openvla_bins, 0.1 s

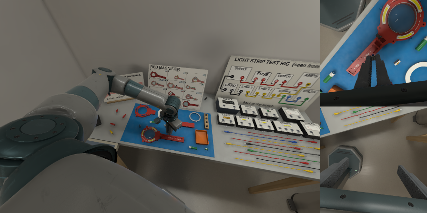R 573 193 261, 0 64 77, 84 42 -35, 128. L 56 160 780, 0 64 77, -65 -58 49, 11. Base. Head 33 50. Camera 756, 0 -64 -77

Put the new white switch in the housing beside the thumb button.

128 128 128 128 128 128 255 118 129 131 128 108 104 15 128 128 128 128 128
